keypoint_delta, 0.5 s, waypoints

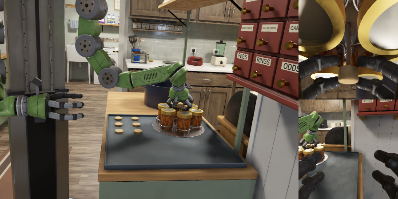R -212 251 781, 96 0 28, 28 0 -96, 81, tips 18 -48 147, 18 48 146, -18 48 146, -18 -49 146. L 186 371 1233, 21 81 55, -93 0 36, 22, tips 18 19 130, 18 -19 131, -18 -19 131, -18 19 130. Base. Camera 485, 2 27 96, 100 -7 0

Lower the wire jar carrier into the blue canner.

R500500500499500505501500496t500499500i500500500m500500500r500500500 L500500500512501496489501505t500494500i500508500m500507500r500494500 B500500500
